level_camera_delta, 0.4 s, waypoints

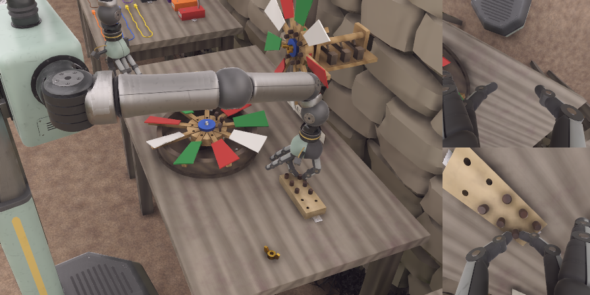R 247 1005 1102, -6 100 2, -93 -6 37, 9, tips 0 -15 145, 23 97 134, 0 12 146, -23 97 133. L -352 908 1501, 4 100 -5, -70 6 71, 65, tips 0 42 145, 23 -103 129, 0 -41 146, -23 -102 129. Base. Camera 1049, 0 63 77, 100 -1 0

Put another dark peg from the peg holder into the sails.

R499492499500500500491t500509497i500493505m500488495r500490507 L500500500500501500501t500500500i500500500m500500500r500500500 B500501500
